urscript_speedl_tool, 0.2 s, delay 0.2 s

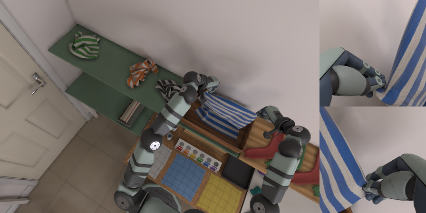R 503 752 317, -9 97 24, -1 -24 97, 0, tips 14 44 103, 20 48 107, 3 35 103, -11 38 102. L 292 749 439, 24 97 4, -85 23 -47, 0, tips 16 -38 105, 18 -45 106, 3 -38 105, -10 -38 102. Base. Camera 1431, 5 91 42, 100 -6 0

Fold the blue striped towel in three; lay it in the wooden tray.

speedl(in_tool([0.031, -0.055, 0.047, 0.33, 0.03, -0.08]), a=5) # right
rq_move(255) # right
set_thumb([0.000, 0.000, 0.000]) # right
set_index([0.000, 0.000, 0.000]) # right
set_middle([0.000, 0.000, 0.000]) # right
set_ring([0.000, 0.000, 0.000]) # right
speedl(in_tool([0.029, 0.059, 0.048, -0.33, 0.00, 0.08]), a=5) # left
rq_move(255) # left
set_thumb([0.000, 0.000, 0.000]) # left
set_index([0.000, 0.000, 0.000]) # left
set_middle([0.000, 0.000, 0.000]) # left
set_ring([0.000, 0.000, 0.000]) # left
set_base([0.000, 0.000, 0.00])
